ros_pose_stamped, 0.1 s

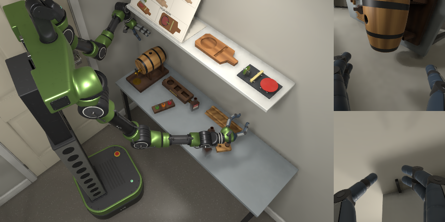R 761 -451 267, 96 21 18, -25 95 18, 46, tips 0 -32 145, 12 31 147, -12 31 146. L 624 435 230, 41 -66 -63, -13 64 -76, 126, tips 0 79 143, 12 -78 144, -12 -78 145. Base. Camera -3 -942 1617, 28 47 -84, 86 -51 0
right_pose: {position: {x: 0.7607, y: -0.4505, z: 0.2673}, orientation: {x: -0.010, y: 0.642, z: 0.155, w: 0.751}}
right_gripper: {position: 0.0458}
right_thumb: {thumb_x: 0.0000, thumb_y: -0.0318, thumb_z: 0.1452}
right_index: {index_x: 0.0115, index_y: 0.0311, index_z: 0.1465}
right_middle: {middle_x: -0.0115, middle_y: 0.0310, middle_z: 0.1464}
left_pose: {position: {x: 0.6237, y: 0.4354, z: 0.2305}, orientation: {x: -0.147, y: 0.890, z: -0.398, w: 0.165}}
left_gripper: {position: 0.1261}
left_thumb: {thumb_x: 0.0000, thumb_y: 0.0794, thumb_z: 0.1429}
left_index: {index_x: 0.0115, index_y: -0.0780, index_z: 0.1443}
left_middle: {middle_x: -0.0115, middle_y: -0.0782, middle_z: 0.1448}
base: {forward: 0.0000, left: 0.0000, turn_left: 0.000}

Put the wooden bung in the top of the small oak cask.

right_pose: {position: {x: 0.7770, y: -0.4485, z: 0.2106}, orientation: {x: 0.016, y: 0.755, z: 0.193, w: 0.627}}
right_gripper: {position: 0.0459}
right_thumb: {thumb_x: 0.0000, thumb_y: -0.0321, thumb_z: 0.1452}
right_index: {index_x: 0.0115, index_y: 0.0313, index_z: 0.1466}
right_middle: {middle_x: -0.0115, middle_y: 0.0314, middle_z: 0.1465}
left_pose: {position: {x: 0.6277, y: 0.4443, z: 0.2358}, orientation: {x: -0.150, y: 0.890, z: -0.393, w: 0.176}}
left_index: {index_x: 0.0115, index_y: -0.0786, index_z: 0.1445}
left_middle: {middle_x: -0.0115, middle_y: -0.0781, middle_z: 0.1449}
base: {forward: 0.0000, left: 0.0002, turn_left: 0.000}
